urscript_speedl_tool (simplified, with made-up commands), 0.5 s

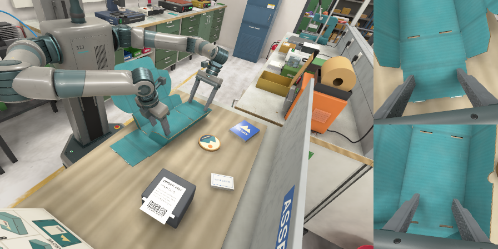R -45 543 612, 22 94 27, 77 0 -64, 70. L 126 554 833, -28 90 -34, -77 0 64, 90. Base. Camera 584, 8 64 76, 99 -12 0

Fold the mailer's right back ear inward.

right: speedl(in_tool([-0.013, 0.001, 0.037, 0.00, -0.01, 0.00]), a=5)
right: rq_move(116)
left: speedl(in_tool([0.032, 0.056, -0.054, -0.01, 0.08, 0.00]), a=5)
left: rq_move(155)
set_base([0.000, 0.000, 0.000])
